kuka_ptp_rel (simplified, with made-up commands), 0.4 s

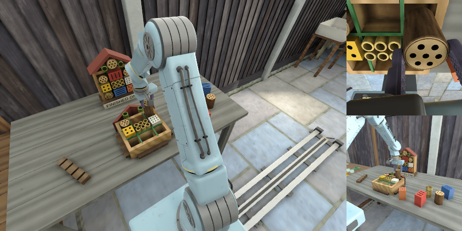R joints 10 35 8 101 -19 52 -26, 575 -40 156, 0 1 -100, 22 -98 -1, 46. Torso joints 529. Base. Camera 7 143 716, 57 -35 -74, -53 -85 0

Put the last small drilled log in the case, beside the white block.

PTP_REL {A1 -0.04, A2 0.32, A3 -0.18, A4 0.43, A5 0.10, A6 -1.41, A7 0.52}
GRIP(36.0)
